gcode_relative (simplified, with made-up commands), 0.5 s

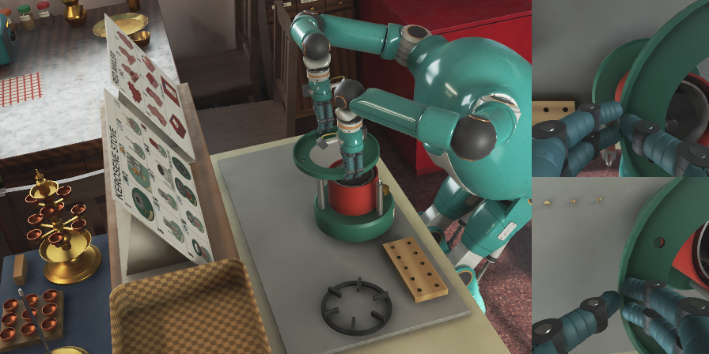R 452 -34 227, 1 8 -100, 2 100 8, 0, tips 0 -8 145, 12 9 146, -12 9 147. L 458 195 226, 0 -9 -100, -3 -100 9, 0, tips 0 8 145, 12 -6 146, -12 -6 146. Base. Camera 906 1477 1245, -14 -79 -60, -96 26 -11

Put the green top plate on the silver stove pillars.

T1 G91 G1 X-24.1 Y40.3 Z0.8 A-0.2 B-0.2 C-0.4 S0.0
T2 G91 G1 X-23.8 Y40.2 Z1.4 A0.2 B0.1 C-0.2 S0.0
